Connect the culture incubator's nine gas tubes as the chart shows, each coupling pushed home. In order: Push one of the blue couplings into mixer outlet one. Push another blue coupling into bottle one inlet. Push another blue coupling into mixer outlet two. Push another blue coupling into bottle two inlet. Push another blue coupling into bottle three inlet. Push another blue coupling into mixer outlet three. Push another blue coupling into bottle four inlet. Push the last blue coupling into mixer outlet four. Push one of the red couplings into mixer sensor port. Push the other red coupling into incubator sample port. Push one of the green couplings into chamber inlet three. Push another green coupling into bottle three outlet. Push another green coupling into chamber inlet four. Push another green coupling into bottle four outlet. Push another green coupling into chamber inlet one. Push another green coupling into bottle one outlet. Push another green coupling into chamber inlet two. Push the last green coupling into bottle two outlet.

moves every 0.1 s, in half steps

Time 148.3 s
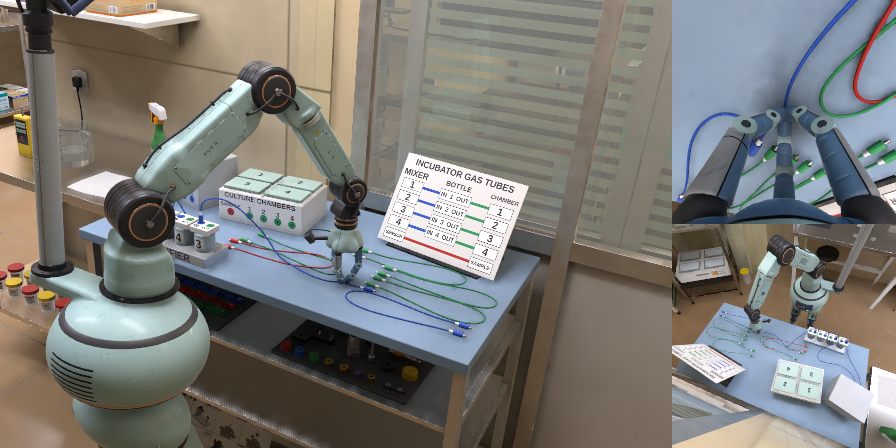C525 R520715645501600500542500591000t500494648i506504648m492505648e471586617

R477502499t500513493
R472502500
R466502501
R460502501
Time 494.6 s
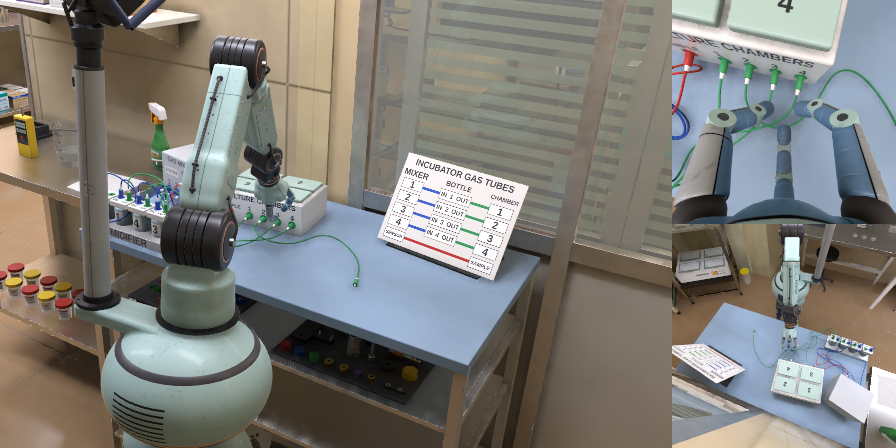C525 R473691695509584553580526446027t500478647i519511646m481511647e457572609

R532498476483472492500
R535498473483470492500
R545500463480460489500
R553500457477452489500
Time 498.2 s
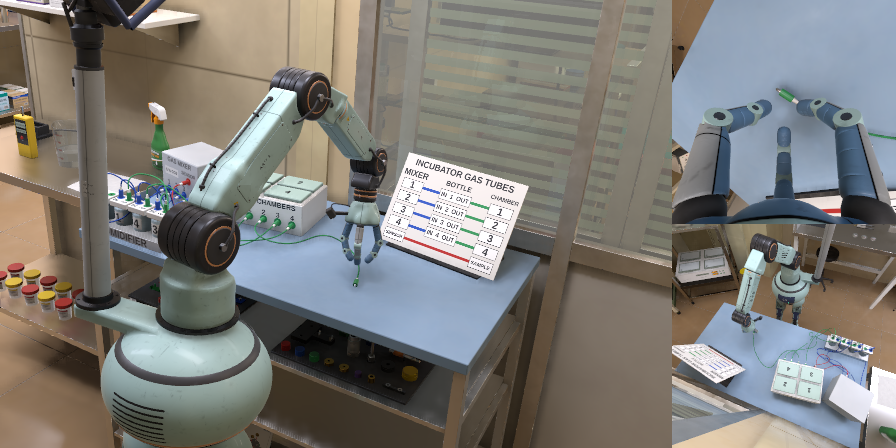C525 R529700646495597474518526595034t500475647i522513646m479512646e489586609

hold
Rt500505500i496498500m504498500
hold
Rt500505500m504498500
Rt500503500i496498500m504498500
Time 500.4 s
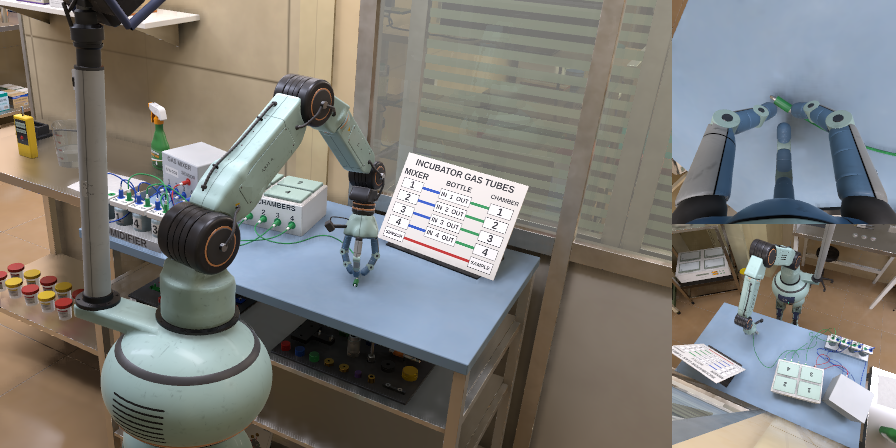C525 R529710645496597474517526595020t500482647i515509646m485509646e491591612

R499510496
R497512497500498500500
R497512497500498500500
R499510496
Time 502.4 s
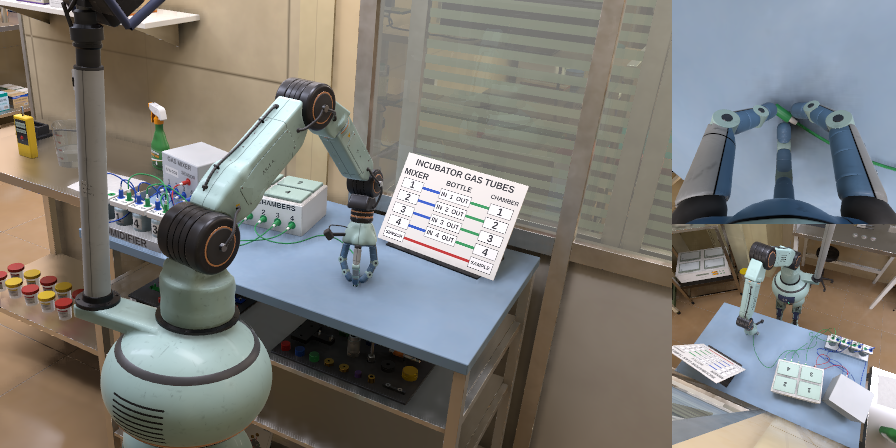C525 R528714644496596474514526595020t500482646i515509646m485509646e492593613

R500506497
Rt500500501
R499506496
hold
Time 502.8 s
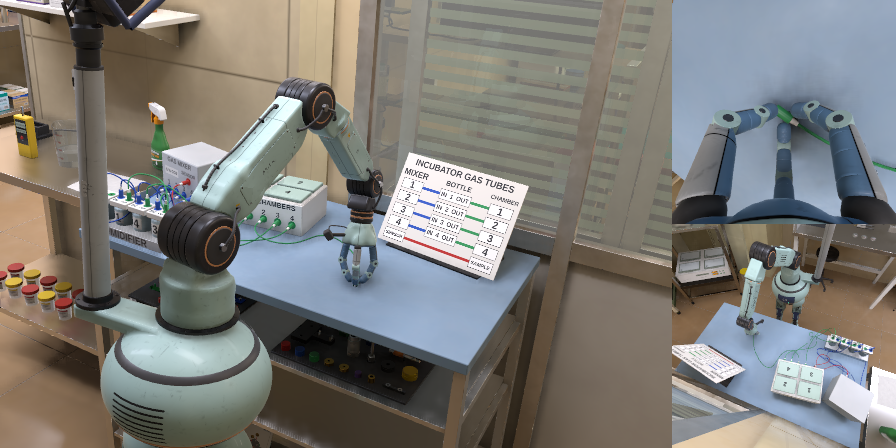C525 R528714644496596474514526595019t500484646i515509646m485509646e492593613

R500506497
Rt500498501
Rt500498501
hold
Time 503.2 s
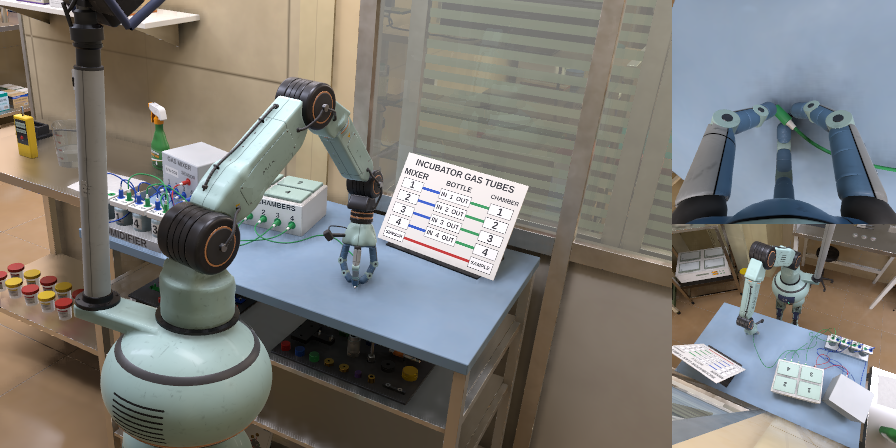C525 R528715643496596474514527595020t500481647i515509646m485509646e492593613

hold
hold
Rt500501500
Ri496498500m504498500
hold
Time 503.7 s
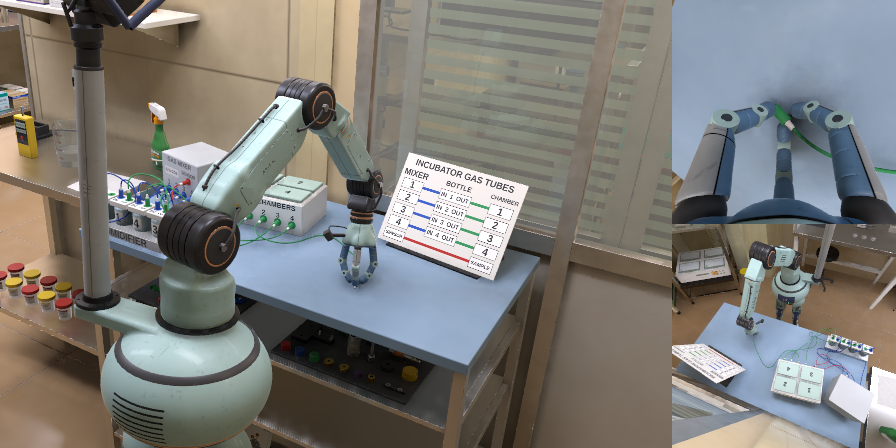C525 R528715643496596474514527595019t500480647i514508646m486508647e492593613

Ri496498500m504498500
Ri496497500m504497500
Ri496497500m500500499
Rt500502499i499499499m502499499
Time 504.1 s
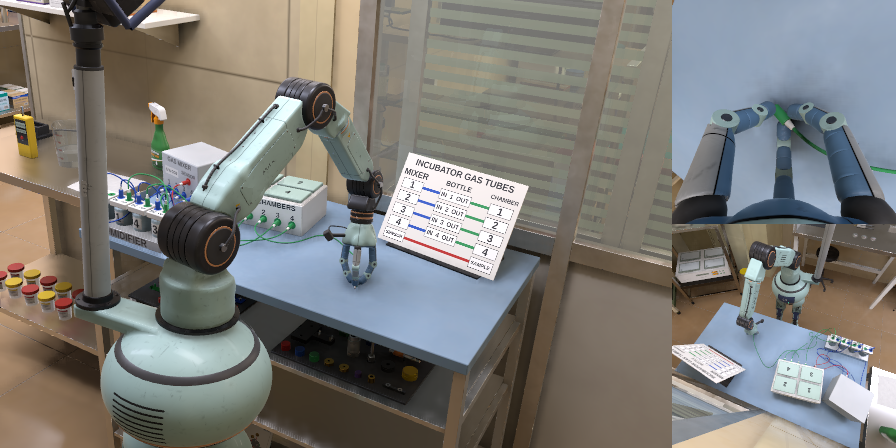C525 R528715643496596474514527595015t500480647i511506647m487507647e492593613

Rt500508497i494496496m508496496
Ri494497496m509495496
hold
R501496501i493496496m508495496
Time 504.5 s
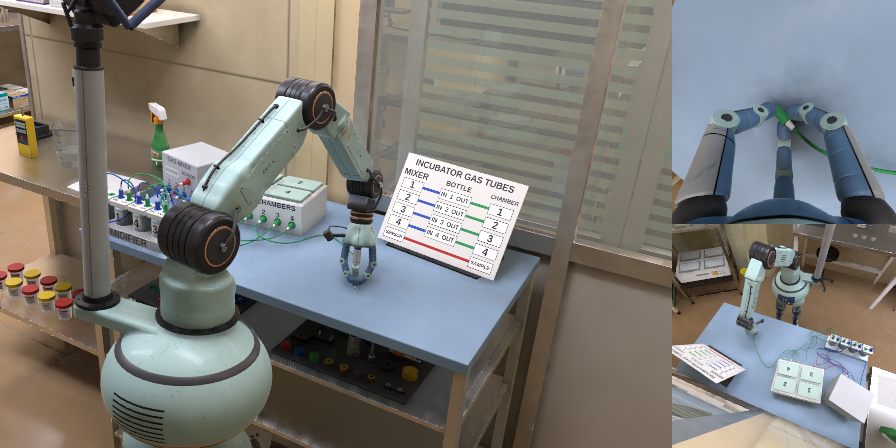C525 R528715643496596474514527595014t500481647i511506646m488507646e492593613

R501484501t500508497i492495495m509494495
R500470500t500508497i490495495m510494495
R500464500t500507497i489496494m511494494
R500476500i488496494m512494494
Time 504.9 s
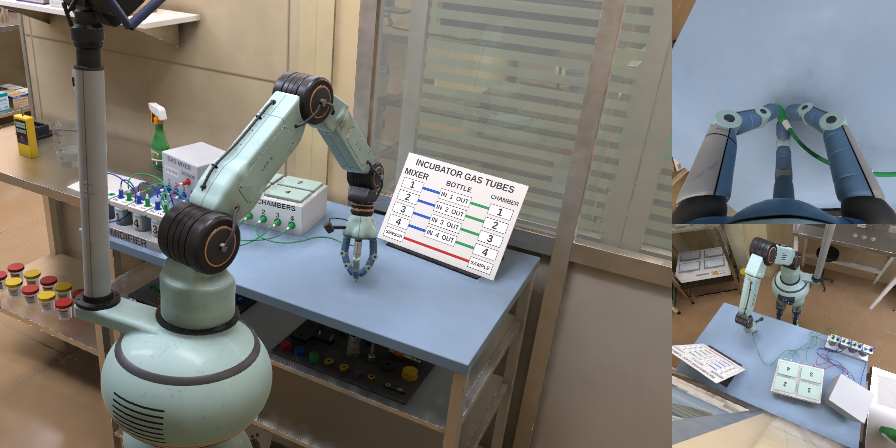C525 R528708643497597474514526596010t500485646i510505645m489506646e491589611

Rt500508496i487495493m513494492
R500500500i486495492m514493492
Rt500509496i485494492m515493491
R499496501t500510495i484494490m516492490
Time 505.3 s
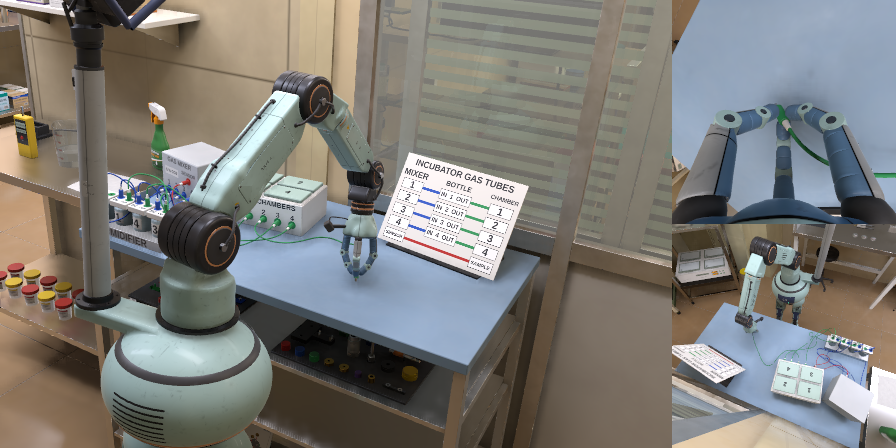C525 R528708643496597474514526595009t500485646i510505645m490505646e490589611

R489484506503498500500t500511495i483494490m517492490
R477468511506496500500t500511494i482493489m518491488
R465452516507494501500t500512494i481493489m519491488
R453438521509492503500i480492488m520490487
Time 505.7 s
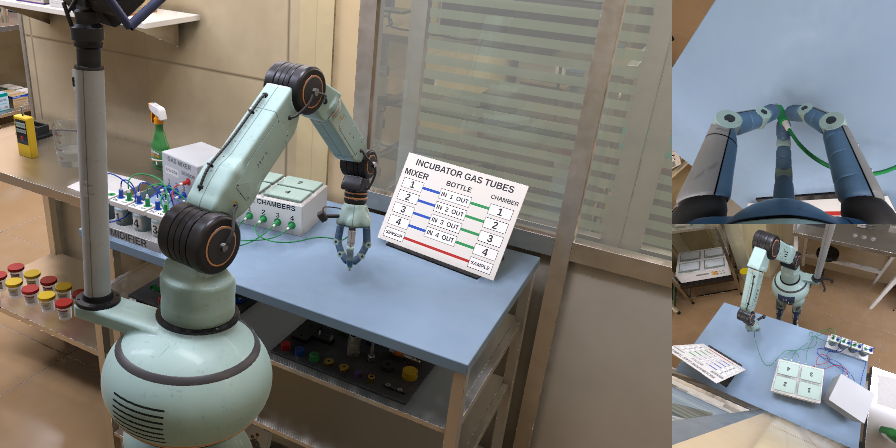C525 R522700646497598478510522597008t500486645i509505645m490506646e486583609

R438428529510492504500t500513493i479492487m521490486
R425424536513490504500t500514493i478491486m522489485
R414428541513488504500t500515492i478491485m523489484
R403436544513488504500i477490484m524488483
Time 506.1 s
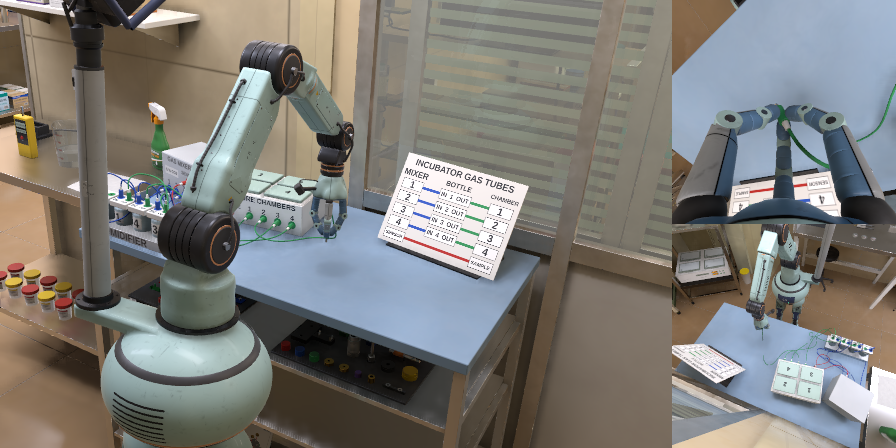C525 R505684654496599487502513599008t500486645i509505645m490506646e475572603

R398446546513488504500t500516491i476490483m525488482
R393452549516488504500i475490482m526488481
R389458550516488504500
R389462550513488504500
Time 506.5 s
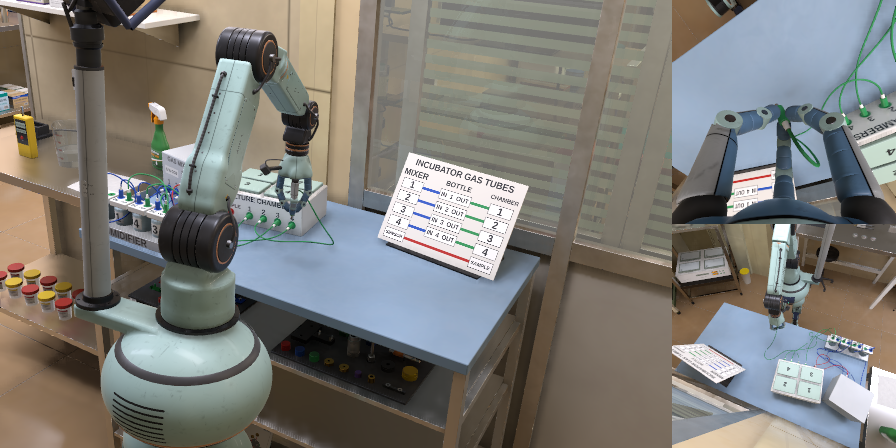C525 R482674665495600497493502600008t500486645i509505645m490506646e463565598

R390466549513488504500
R391470547514488506500
R386470547514488506500
R387470546514488506500
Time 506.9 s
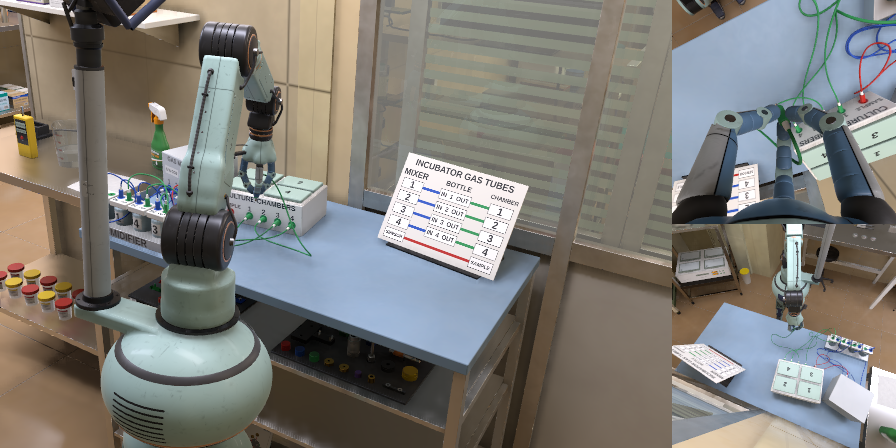C525 R457667675492600506484493598008t500486645i509505645m490506646e454563597

R386470544516488504500
R384470543516488504500
R383472542513488504500
R384476540513488504500t500517490i477487483m525486482
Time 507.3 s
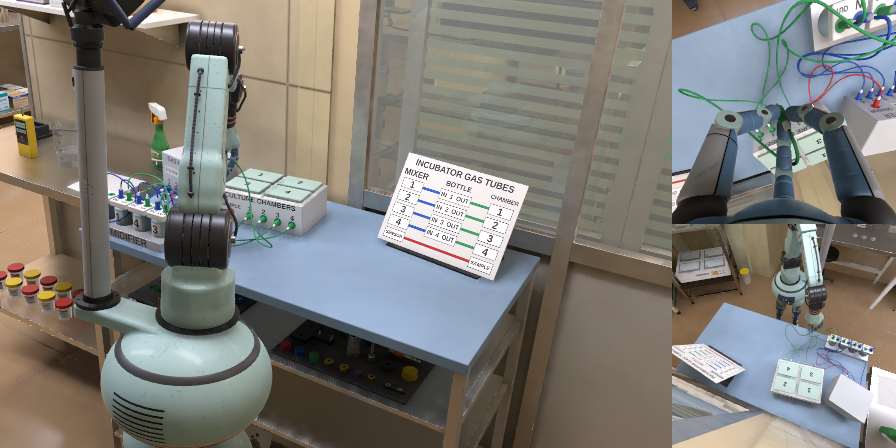C525 R432661685489598515475483595008t500486645i509505645m490506646e446562597

R381478537516488504500
R379480535516488504500
R377486530514488506500
R377492528514488506500
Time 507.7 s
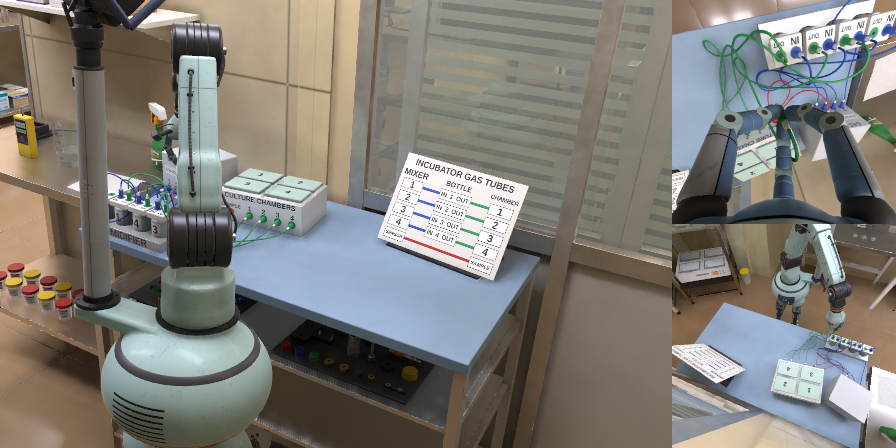C525 R406657692485596524468472590007t500486645i509504645m490505646e437564599

R379496526516488504500
R376502526514488503500
R379508526513490504500
R381518529513490504500
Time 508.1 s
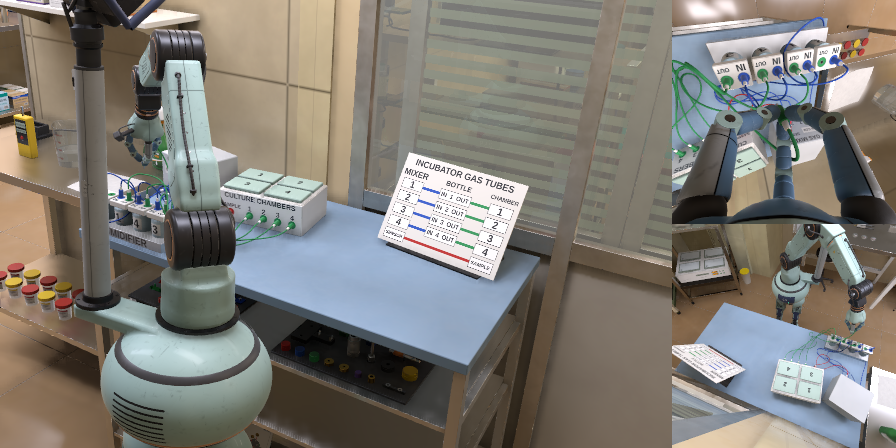C525 R379658698481593532461463584007t500486645i509504645m490505646e427569603

R383526533513490504500
R391534533510492504500
R421532526506494503500
R451526516504496501500
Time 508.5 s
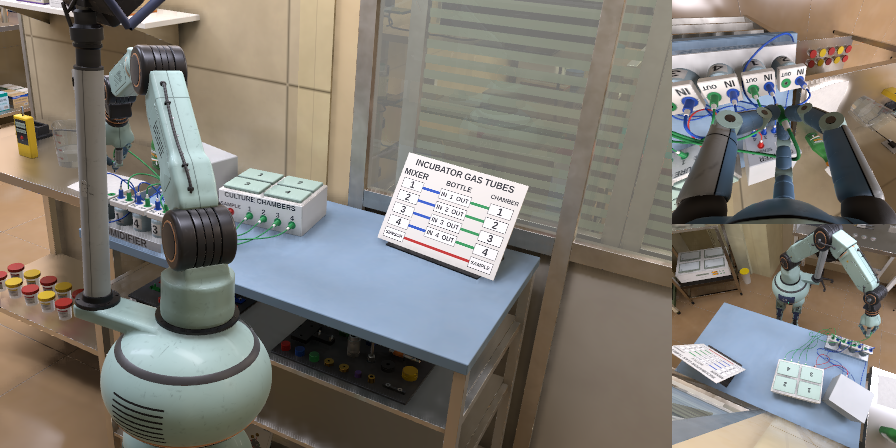C525 R358664704478591536457458580007t500486645i509504645m490505646e416578610

R466524512
R470528510
R472532509501498501500
R473536507
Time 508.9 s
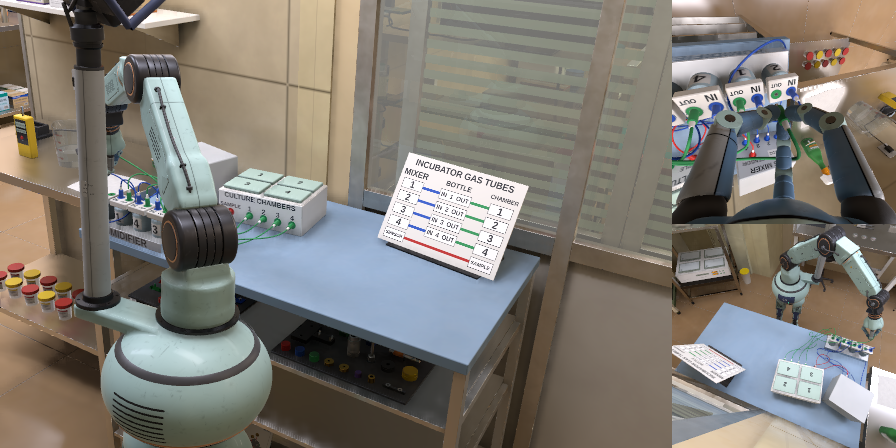C525 R352670705477590537456457579007t500486645i509504645m490505646e411583614

R477538506503500500500
R484538507
R492536514501500501500
R497536520
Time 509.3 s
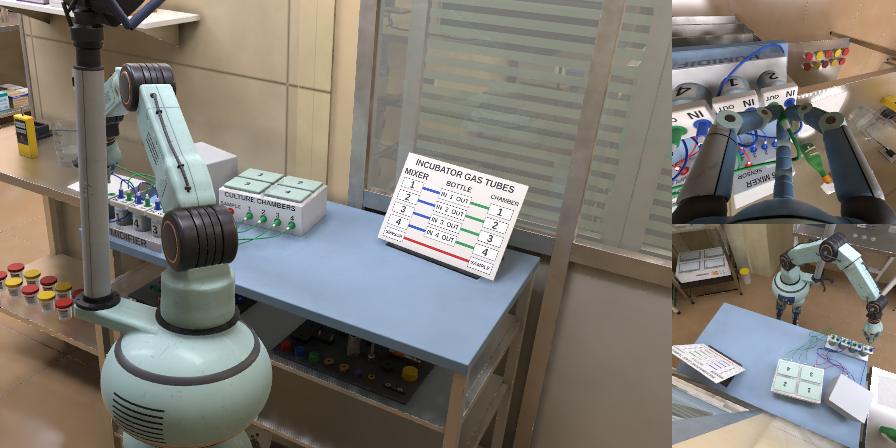C525 R349678708477590538457456579007t500486645i509504645m490505646e408589617

R504526524
R510516527
R513506527
R511502523
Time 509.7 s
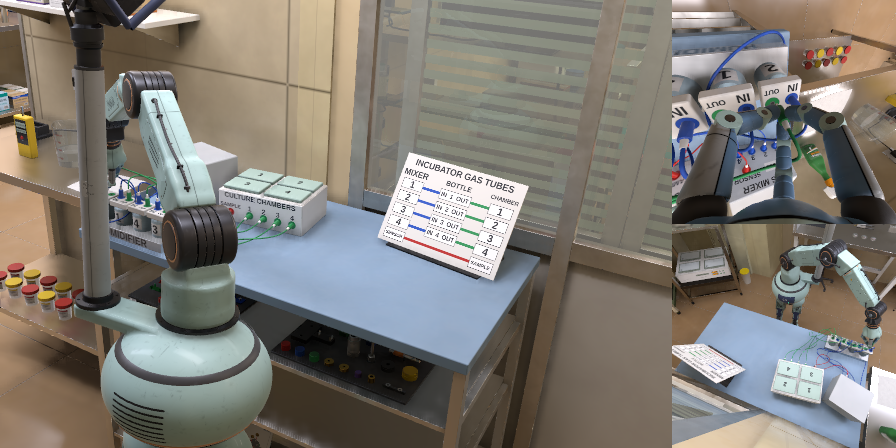C525 R351681713477590537457456579007t500486645i509504645m490505646e407594621

R510500515
R507500510
R503498506
hold
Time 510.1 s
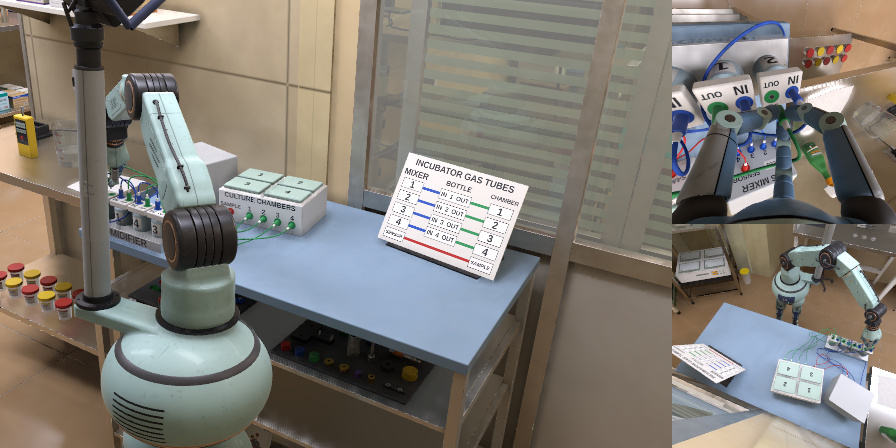C525 R352681715477590538457456579007t500486645i509504645m490505646e408595622

R500500500
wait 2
R500502500499500499500
R500504500496500496500
R499506499497500494500
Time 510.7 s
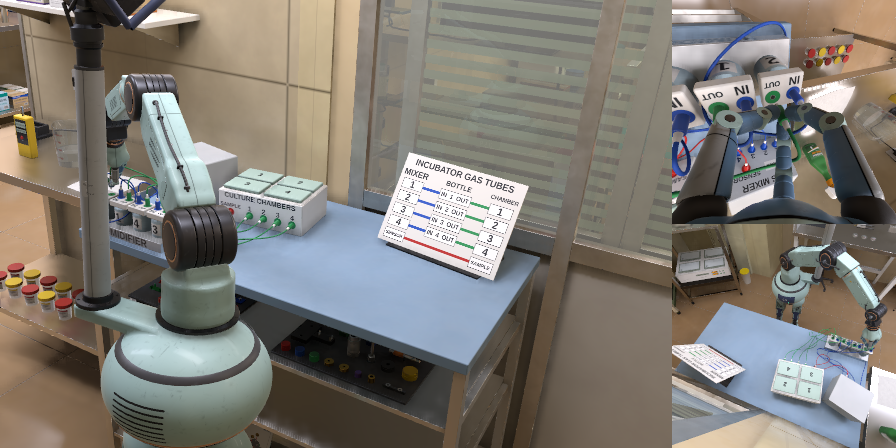C525 R352682715478591536456457579007t500486645i509504645m490505646e408596622

R497508500497500494500
R499508499496500496500
R500508500496500496500
R500506500
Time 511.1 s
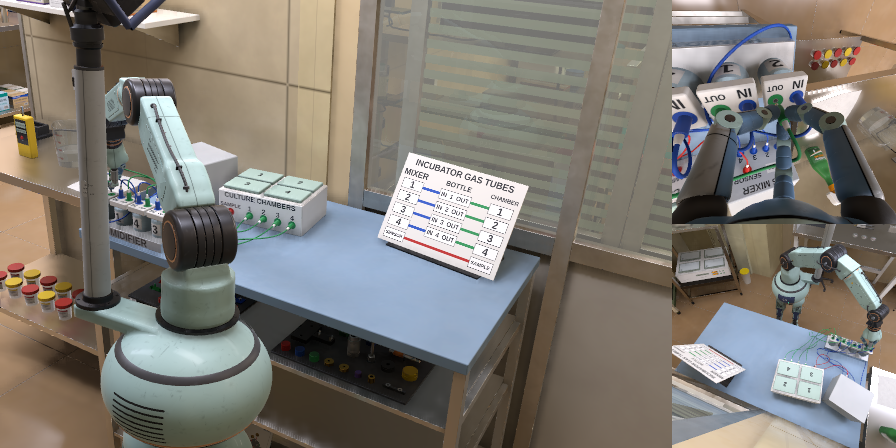C525 R352683715481592534455461580007t500486645i509504645m490505646e406599623

R500510500
R500510500
R500510500
R500508500
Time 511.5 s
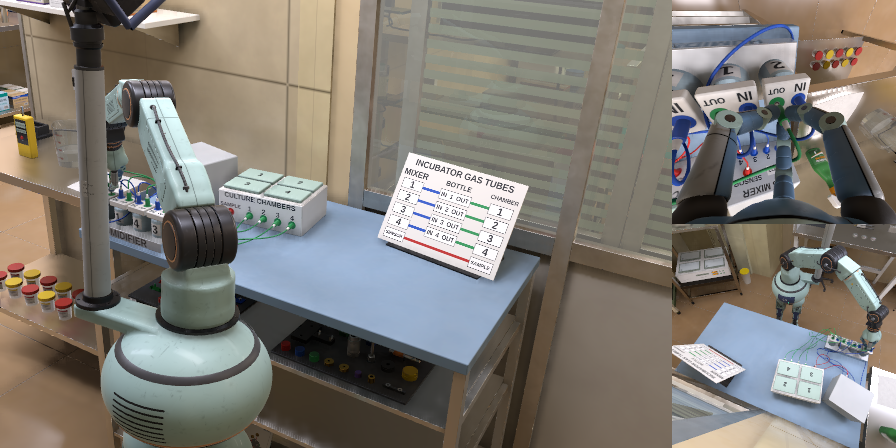C525 R352685715482592534455461580007t500486645i509504645m490505646e406600624

R500508500
R499508501
R499510501
R499512501
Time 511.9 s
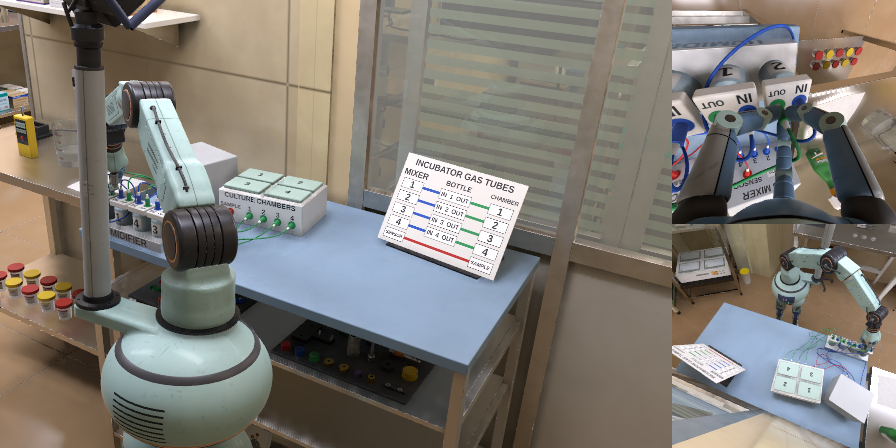C525 R352686715481592534455461580007t500487644i509505645m490506646e406600624

R499512501
R499514501
R499516501
R500518503
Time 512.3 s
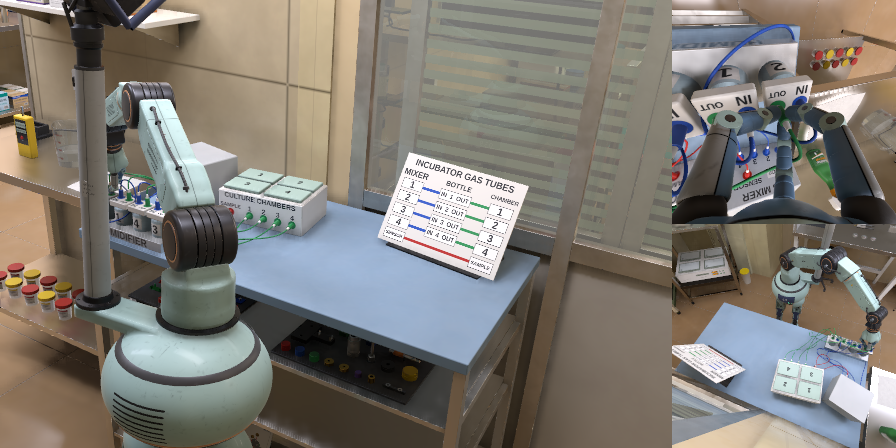C525 R351687715481592534455461580007t500488644i509505645m490506646e405601624

R501520501
R500522500
R499524501
R499526501
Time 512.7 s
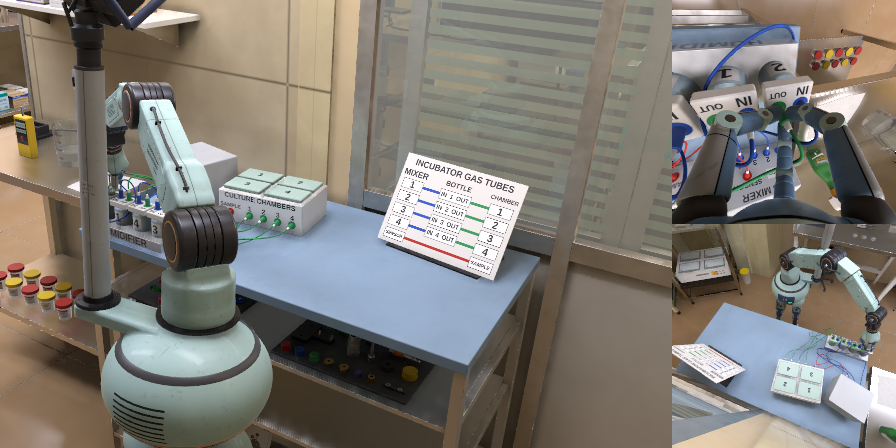C525 R352688715481592535455461580007t500488644i509505645m490507646e405601624

R499526501
hold
hold
R499514501t500514492i478487484m523486483
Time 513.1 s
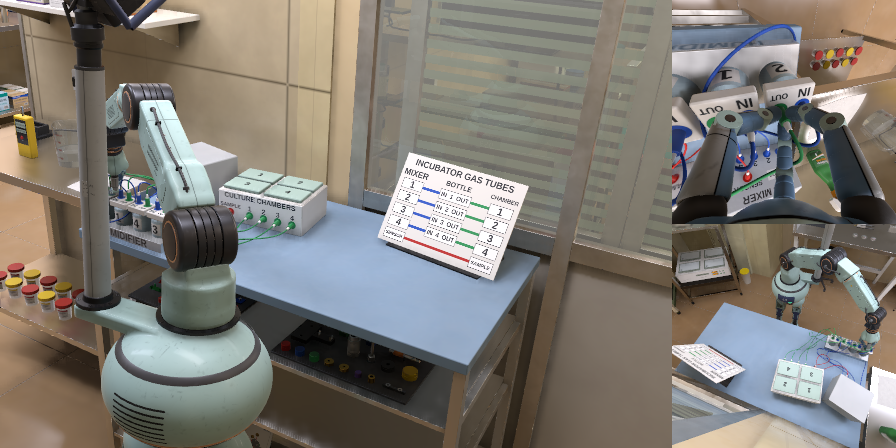C525 R352688715481592535455460580007t500488643i509505645m490507646e405602624

R500508503t500512494i480488487m521487486
R500502503t500511495i482489488m519488487
R500498500t500510495i483490489m518489488
R500498500t500510495i483491490m517490489
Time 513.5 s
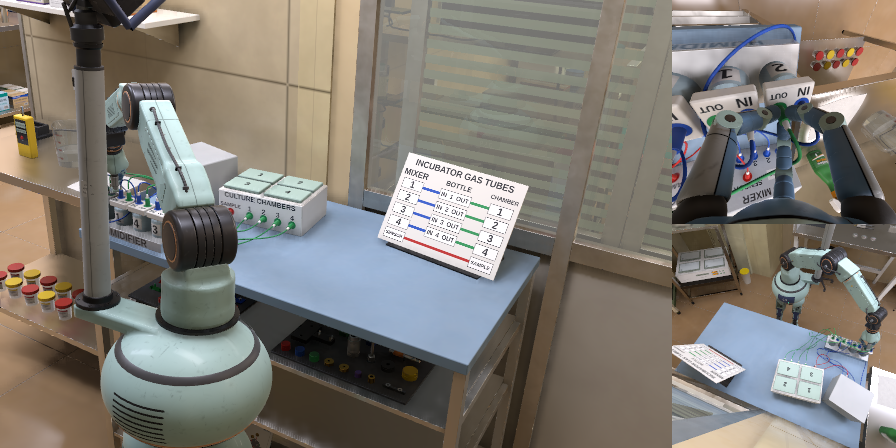C525 R352688716482592534455461580008t500487645i510504645m490506646e405601624

Ri484492490
Rt500510495
Rm516491490
Ri485492490
R500496500i485492491
hold
R500496500t500510495i485493491
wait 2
R500498500t500508496i487494492m514493492
R500500500t500502498i495499496m505498496
Rt500495501i505504500m496503500
Rt500493501i508506501m492505500
